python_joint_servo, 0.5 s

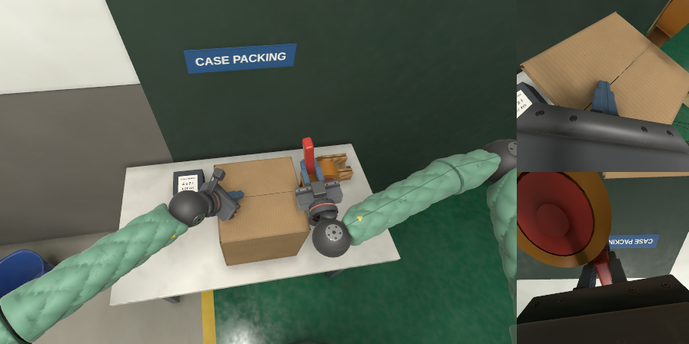R joints 93 31 -98 134 -1 -107 85, 699 -14 411, 100 -9 0, 8 98 -20, 23. L joints 113 63 -119 124 -84 29 -3, 708 183 294, 38 -65 -66, -86 -50 0, 0. Torso joints 625. Camera 343 236 1014, 51 -15 -85, -24 -97 3
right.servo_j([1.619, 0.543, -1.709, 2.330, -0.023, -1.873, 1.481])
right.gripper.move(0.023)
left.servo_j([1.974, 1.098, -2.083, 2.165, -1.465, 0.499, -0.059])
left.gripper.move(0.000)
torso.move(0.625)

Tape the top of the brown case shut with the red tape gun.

right.servo_j([1.646, 0.531, -1.653, 2.326, 0.031, -1.877, 1.469])
right.gripper.move(0.000)
left.servo_j([1.985, 1.229, -2.061, 2.153, -1.333, 0.580, -0.245])
left.gripper.move(0.034)
torso.move(0.627)
